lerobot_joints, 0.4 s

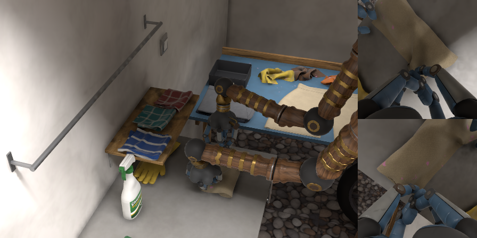R joints -20 14 39 85 4 -104 -16, 595 -280 942, -8 24 -97, 100 -1 -8, 30, tips 0 -5 175, -25 0 113, 0 45 179, 16 0 147. L joints -61 22 59 79 6 -93 5, 594 -60 940, -8 -41 -91, -100 0 8, 29, tips 0 4 174, -25 0 113, 0 -45 179, 16 0 147. Torso joints 666. Base. Camera 279 1205 2206, 27 -76 -59, -95 -32 -1
{"right_j1.pos": -19.7, "right_j2.pos": 13.7, "right_j3.pos": 38.5, "right_j4.pos": 85.2, "right_j5.pos": 3.8, "right_j6.pos": -104.3, "right_j7.pos": -15.6, "right_grip.pos": 15, "right_thumb_x.pos": 0.0, "right_thumb_y.pos": -5.0, "right_thumb_z.pos": 175.2, "right_index_x.pos": -25.1, "right_index_y.pos": 0.0, "right_index_z.pos": 112.6, "right_middle_x.pos": 0.1, "right_middle_y.pos": 44.7, "right_middle_z.pos": 178.7, "right_ring_x.pos": 16.3, "right_ring_y.pos": -0.3, "right_ring_z.pos": 147.0, "left_j1.pos": -61.2, "left_j2.pos": 21.7, "left_j3.pos": 59.4, "left_j4.pos": 79.0, "left_j5.pos": 5.9, "left_j6.pos": -93.2, "left_j7.pos": 5.2, "left_grip.pos": 15, "left_thumb_x.pos": 0.0, "left_thumb_y.pos": 3.7, "left_thumb_z.pos": 173.7, "left_index_x.pos": -25.3, "left_index_y.pos": -0.1, "left_index_z.pos": 112.7, "left_middle_x.pos": -0.5, "left_middle_y.pos": -44.6, "left_middle_z.pos": 179.2, "left_ring_x.pos": 16.3, "left_ring_y.pos": -0.1, "left_ring_z.pos": 147.2, "t1.pos": 665.5, "forward.pos": 0.0, "left.pos": 0.0, "turn_left.pos": 0.0}

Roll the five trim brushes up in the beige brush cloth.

{"right_j1.pos": -19.9, "right_j2.pos": 13.5, "right_j3.pos": 38.3, "right_j4.pos": 87.2, "right_j5.pos": 4.0, "right_j6.pos": -106.1, "right_j7.pos": -15.0, "right_grip.pos": 16, "right_thumb_x.pos": 0.0, "right_thumb_y.pos": -5.4, "right_thumb_z.pos": 175.9, "right_index_x.pos": -25.9, "right_index_y.pos": 0.0, "right_index_z.pos": 113.9, "right_middle_x.pos": 0.1, "right_middle_y.pos": 44.9, "right_middle_z.pos": 178.7, "right_ring_x.pos": 20.2, "right_ring_y.pos": -0.3, "right_ring_z.pos": 142.5, "left_j1.pos": -61.2, "left_j2.pos": 22.0, "left_j3.pos": 59.0, "left_j4.pos": 80.5, "left_j5.pos": 5.8, "left_j6.pos": -94.8, "left_j7.pos": 5.7, "left_grip.pos": 15, "left_thumb_x.pos": 0.0, "left_thumb_y.pos": 4.0, "left_thumb_z.pos": 173.8, "left_index_x.pos": -26.1, "left_index_y.pos": 0.0, "left_index_z.pos": 113.4, "left_middle_x.pos": -0.5, "left_middle_y.pos": -44.1, "left_middle_z.pos": 179.4, "left_ring_x.pos": 20.0, "left_ring_y.pos": 0.0, "left_ring_z.pos": 143.0, "t1.pos": 665.5, "forward.pos": 0.0, "left.pos": 0.0, "turn_left.pos": 0.0}
